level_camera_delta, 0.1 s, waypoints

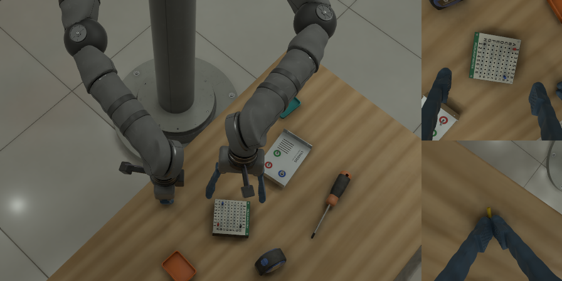R -62 1448 526, 0 100 0, 0 0 100, 0. L 107 1354 505, -2 98 -19, -100 0 7, 112. Camera 1460, 3 90 43, 100 -3 0

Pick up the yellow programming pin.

R473503506500559500501 L496517476499500499500
